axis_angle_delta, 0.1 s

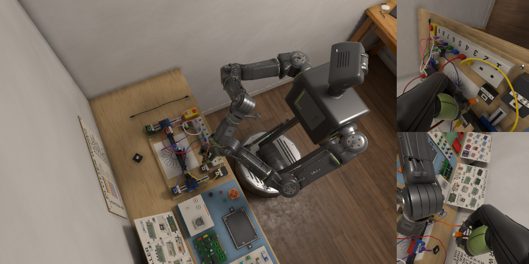R 569 -45 352, 47 -38 -80, 48 87 -14, 0, tips 14 37 124, 16 59 125, 7 45 62, -10 43 56, -22 42 51. L 597 -33 100, 63 28 -72, 4 92 39, 0, tips 15 -41 125, 17 -52 126, 7 -44 65, -9 -41 59, -21 -41 53. Base. Camera 823 289 1424, -19 -33 -92, -91 42 3

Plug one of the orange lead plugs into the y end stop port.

right position: 0.0 0.3 -0.6; thumb: 0.3 1.2 -0.4; index: 0.2 -1.2 -0.4; middle: 0.0 0.0 0.1; ring: 0.0 0.0 0.0; little: 0.1 0.0 0.0
left position: 0.1 0.3 -0.3; rotation: -0.99 -0.07 0.14 3.5; thumb: 0.1 -0.9 -0.3; index: 0.1 0.9 -0.3; middle: 0.0 -0.1 0.0; ring: -0.1 -0.1 -0.1; little: 0.0 0.0 0.0
base: 0.0 0.0 0.0
